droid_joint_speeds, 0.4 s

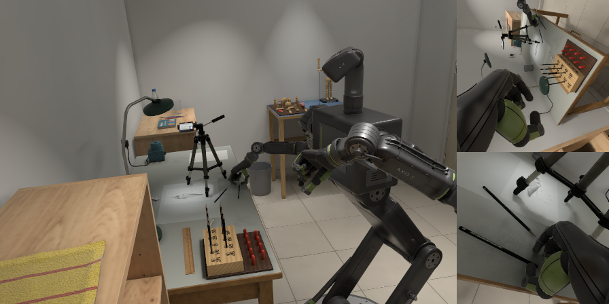R joints -36 38 49 88 73 -53 -21, 249 -621 11, 11 13 -99, 92 -38 5, 9, tips 18 29 107, 18 65 108, 6 43 74, -10 40 66, -21 39 60. L joints 40 85 -7 122 127 -71 -81, 371 261 402, 65 -18 -74, 28 96 2, 10, tips 18 -29 106, 18 -64 108, 7 -44 74, -10 -40 66, -21 -39 60. Torso joints 412. Base. Camera 788 1033 837, -27 -90 -34, -94 32 -8

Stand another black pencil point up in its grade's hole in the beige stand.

[0.03, -0.02, -0.04, -0.05, 0.01, 0.03, -0.05, 0.90, 0.000, 0.000, 0.000, 0.000, 0.000, 0.000, 0.000, 0.000, 0.000, 0.000, 0.000, 0.000, 0.000, 0.000, 0.000, 0.00, 0.00, 0.00, 0.00, 0.00, 0.00, 0.00, 0.90, 0.000, 0.000, 0.000, 0.000, 0.000, 0.000, 0.000, 0.000, 0.000, 0.000, 0.000, 0.000, 0.000, 0.000, 0.000, 0.000, 0.000, 0.000, 0.000]
